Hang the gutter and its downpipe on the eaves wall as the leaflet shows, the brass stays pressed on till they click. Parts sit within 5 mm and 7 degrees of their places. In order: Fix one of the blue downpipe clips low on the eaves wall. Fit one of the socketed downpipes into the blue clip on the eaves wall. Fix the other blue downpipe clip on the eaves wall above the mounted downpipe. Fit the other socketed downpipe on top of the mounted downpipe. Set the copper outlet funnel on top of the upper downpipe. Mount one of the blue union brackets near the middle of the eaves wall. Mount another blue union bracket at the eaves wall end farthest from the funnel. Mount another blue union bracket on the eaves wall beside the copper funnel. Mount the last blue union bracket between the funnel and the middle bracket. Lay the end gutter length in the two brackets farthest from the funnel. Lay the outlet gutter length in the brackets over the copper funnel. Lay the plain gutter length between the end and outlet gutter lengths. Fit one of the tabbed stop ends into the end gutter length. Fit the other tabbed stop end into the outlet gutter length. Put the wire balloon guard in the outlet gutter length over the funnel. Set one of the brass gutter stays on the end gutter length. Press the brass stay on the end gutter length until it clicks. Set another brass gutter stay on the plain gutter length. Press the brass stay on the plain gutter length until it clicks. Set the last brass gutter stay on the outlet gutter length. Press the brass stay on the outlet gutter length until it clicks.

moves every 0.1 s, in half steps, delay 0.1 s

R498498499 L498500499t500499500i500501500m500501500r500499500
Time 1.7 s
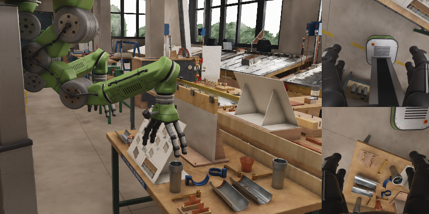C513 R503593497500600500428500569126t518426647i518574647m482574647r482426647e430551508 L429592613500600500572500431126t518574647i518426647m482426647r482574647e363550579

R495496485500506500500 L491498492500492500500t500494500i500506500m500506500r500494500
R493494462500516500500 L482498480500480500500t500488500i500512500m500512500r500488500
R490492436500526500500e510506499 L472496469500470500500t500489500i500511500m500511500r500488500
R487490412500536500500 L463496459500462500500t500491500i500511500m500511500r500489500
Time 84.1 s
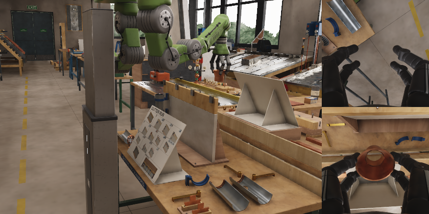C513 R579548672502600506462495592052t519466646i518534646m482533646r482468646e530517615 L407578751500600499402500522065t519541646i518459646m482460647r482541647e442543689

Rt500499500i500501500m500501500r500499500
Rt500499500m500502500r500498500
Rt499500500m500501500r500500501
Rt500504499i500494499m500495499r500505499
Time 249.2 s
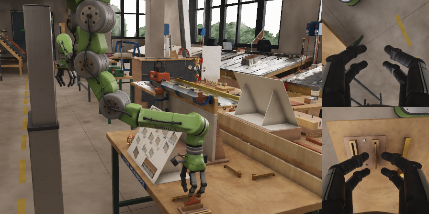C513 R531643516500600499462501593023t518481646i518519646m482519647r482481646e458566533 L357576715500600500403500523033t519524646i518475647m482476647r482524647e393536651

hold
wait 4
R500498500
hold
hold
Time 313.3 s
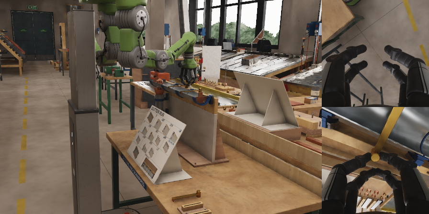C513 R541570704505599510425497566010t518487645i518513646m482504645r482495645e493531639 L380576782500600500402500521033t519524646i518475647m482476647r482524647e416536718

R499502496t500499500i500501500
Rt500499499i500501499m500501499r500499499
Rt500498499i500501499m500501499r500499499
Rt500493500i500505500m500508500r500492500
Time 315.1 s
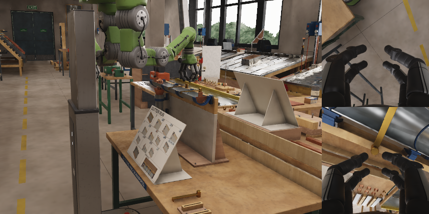C513 R541564704505599510425497566026t518479646i518521646m482520646r482480646e494528640 L380576782500600500402500521033t519524646i518475647m482476647r482524647e416536718

R499498496t500504500i500496500m500495500r500505500
Ri500496500
Rt500504500i500496500m500495500r500505500
Rt500503500i500496500m500495500r500505500
Rt500503500i500496500m500495500r500505500
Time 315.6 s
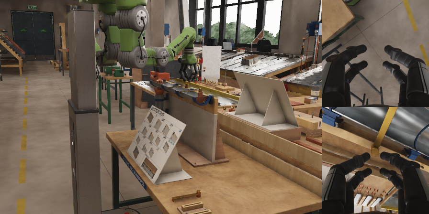C513 R541564704505599510425497566017t518484646i518517646m482516646r482485646e494528640 L380576782500600500402500521033t519524646i518475647m482476647r482524647e416536718

Rt500503501i500496500m500495500r500505500
Rt500503501i500496500m500495500r500505500
Rt500504500i500496500m500495500r500505500
Rt500505500i500495500m500495500r500505500
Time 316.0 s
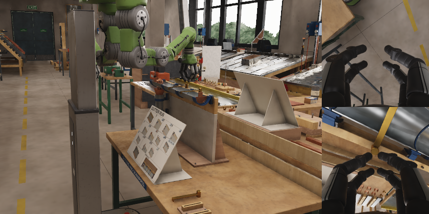C513 R541564704505599510425497566009t518488647i518512646m482510647r482491647e494528640 L380576782500600500402500521033t519524646i518475647m482476647r482524647e416536718

Rt500505500i500495500m500496500
Rt500505500i500495500
R499504498t500502499i500497499m500495498r500505498
R499516496t500513493i500481490m500479489r500521489
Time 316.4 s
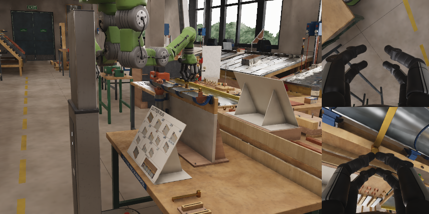C513 R541564704505599510425497566000t518493647i518507647m482507647r482493647e494528640 L380576782500600500402500521033t519524646i518475647m482476647r482524647e416536718

R499524496t500514493i500479489m500477488r500523488
R499524496t500507497i500491496m500488495r500512495
R497526497t500512494i500482491m500479489r500520489
R498532499t500525484i500464475m500462472r500538472
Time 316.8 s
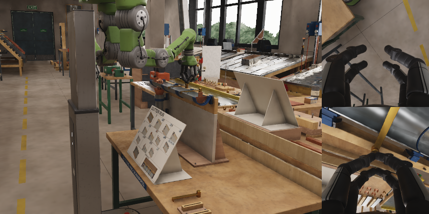C513 R541566704505599510425497566000t518495645i518506646m482506647r482495647e493530640 L379576782500600500402500521033t519524646i518475647m482476647r482524647e416536718

R499534498t500535473i500453457m500451453r500549453
R499534498
R499530498t500533475i500454459m500452455r500548454
R499518496
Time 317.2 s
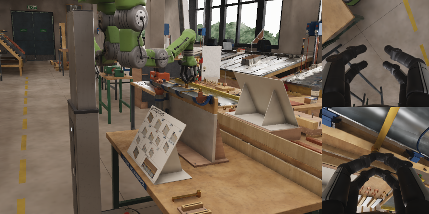C513 R541566704505599510425497566000t518496644i518505645m482504646r482496646e494530640 L379576782500600500402500521033t519524646i518475647m482476647r482524647e416537719

R499498496
R498472494t501533475
R498450494
R496462495
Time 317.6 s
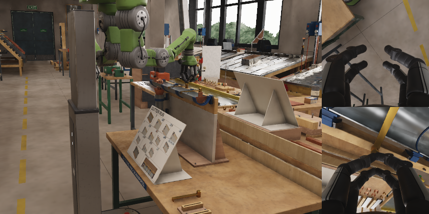C513 R541564704504599509425497566000t518496644i518505645m482504646r482496646e494528640 L380576783500600500402500521033t519524646i518475647m482476647r482524647e416537718

hold
Rt500533475
hold
hold
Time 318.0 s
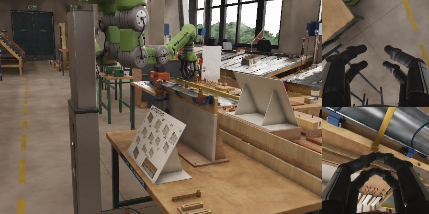C513 R540560704505599510425497566000t519496644i518505645m482504646r482496646e494526640 L379576782500600500402500521033t519524646i518475647m482476647r482524647e416536718

Rt500532476i500455460m500453456r500547456
R499500498t500527481i500461469m500459465r500541465
R499500498t500521486i500468477m500466474r500535474
Rt500514491i500476485m500474482r500527482
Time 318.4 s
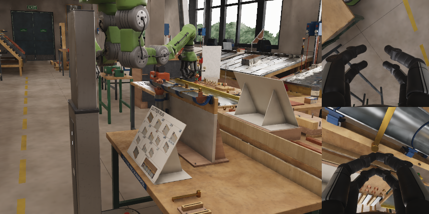C513 R541560704505599510425497566000t518496644i518505645m482504646r482496646e494526640 L380576782500600500402500521033t519524646i518475647m482476647r482524647e416536718

Rt500508495i500485492m500483489r500518489
Rt500501498i500495497m500492495r500507495
Rt500498500i500501500m500498498r500501498
R504490493501502502500t500495500i500505501m500502499r500497499
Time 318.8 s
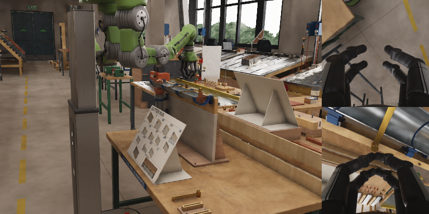C513 R541560704505599510425497566000t518493644i518505645m482506646r482494646e494526641 L380576782500600500402500521033t519524646i518475647m482476647r482524647e416536718

R513480486501504502500t500487501i500514502m500513501r500487501
R529486471501508502500t500481501i500520502m500521501r500479501
R549500454499514504500t500484501i500518501m500520501r500480501
R566512441500518508500m500512501r500488501
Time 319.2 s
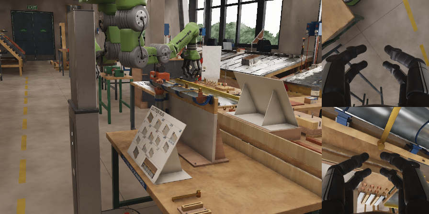C513 R545558700503599510429495570027t518477646i518520647m482520646r482480646e496524640 L380576782500600500402500521033t519524646i518475647m482476647r482524647e416536718

R576516432500520508500t500498501i500504500m500504500r500496500
R576520425500522508500
R573520422500522506500t500501501i500499500m500499500r500501500
R567522418497522505500t500501500e531500470
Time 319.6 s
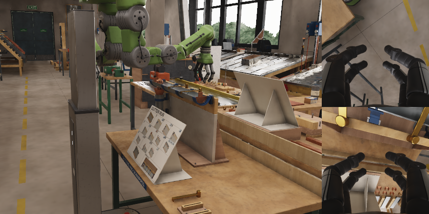C513 R561562685498599510441491580039t518473647i518527647m482527646r482473647e504525635 L380576782500600500402500521033t519524646i518475647m482476647r482524647e416536718

R560524413497520503500t500501500i500499500m500499500r500501500e526500467
R553526409499520502500t500501500i500499500m500499500r500501500
R547526405499518502500
R543528404498516501500m500499500r500501500
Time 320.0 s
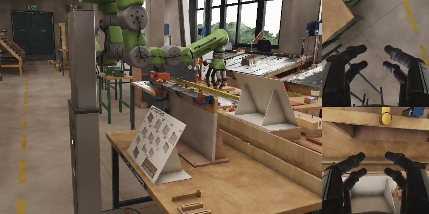C513 R574567666496599510455490589037t518474647i518526647m482527647r482473647e510525628 L380576782500600500402500521033t519524646i518475647m482476647r482524647e416536718

R538530401498516499500t500501500i500499500m500499500r500501500
R531532401498516499500m500499500r500501500
R529532402499514498500
R525534401499512498500
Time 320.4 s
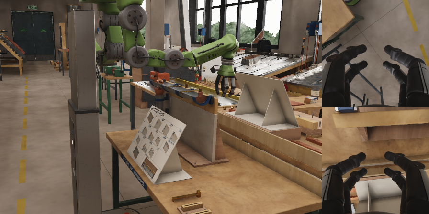C513 R582574644497600509465490593035t518475647i518525647m482526646r482474647e512529619 L380576782500600500402500521033t519524646i518475647m482476647r482524647e416536718

R523536401498512499500
R519540401498510499500
R515542402498508499500
R513546402498508499500
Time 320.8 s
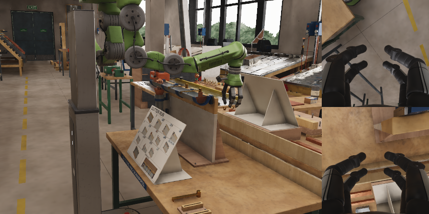C513 R587583623498600509473491596035t518475647i518525647m482525646r482475647e512533611 L380576782500600500402500521033t519524646i518475647m482476647r482524647e416536718

R511546403499506496500
R505548405499506496500
R499550404
R491552407498502499500
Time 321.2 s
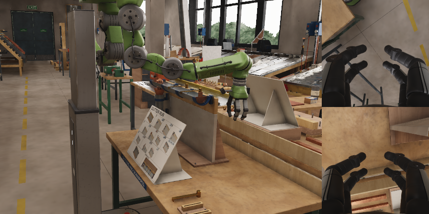C513 R589594601500600508478492597035t518475647i518525647m482525646r482475647e512538603 L380576782500600500402500521033t519524646i518475647m482476647r482524647e416536719

R486554410
R476556413496500499500
R467556416
R456558421496498501500
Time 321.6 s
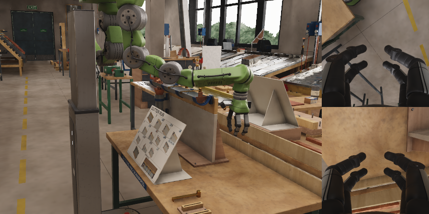C513 R585606582500600507478494597035t518475647i518525647m482525646r482475647e510542596 L380576782500600500402500521033t519524646i518475647m482476647r482524647e416536719

R449558425494496502500
R442560432494494502500
R438560437494492502500
R430558439495492504500
